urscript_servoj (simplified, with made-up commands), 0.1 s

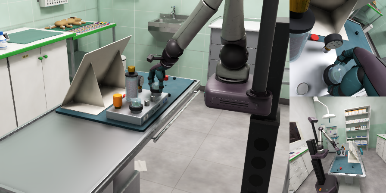R joints -81 26 -62 137 -38 16 101, 387 49 88, 0 1 -100, 76 -64 0, 52, tips 14 11 125, 23 78 125, 6 78 125, -10 41 59, -21 41 53. Torso joints 741. Base. Camera -76 1448 635, 32 -87 -37, -94 -35 0
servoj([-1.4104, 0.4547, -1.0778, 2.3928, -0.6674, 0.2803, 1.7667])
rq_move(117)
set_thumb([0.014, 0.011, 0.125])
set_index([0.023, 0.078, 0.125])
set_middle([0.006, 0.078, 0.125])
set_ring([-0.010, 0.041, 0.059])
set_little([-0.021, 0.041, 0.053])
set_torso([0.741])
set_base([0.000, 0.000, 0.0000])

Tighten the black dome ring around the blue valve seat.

servoj([-1.3022, 0.5543, -0.9345, 2.1979, -0.3027, 0.7049, 1.9564])
rq_move(161)
set_thumb([0.016, 0.027, 0.123])
set_index([0.023, 0.074, 0.124])
set_middle([0.006, 0.075, 0.124])
set_ring([-0.010, 0.042, 0.058])
set_little([-0.021, 0.041, 0.052])
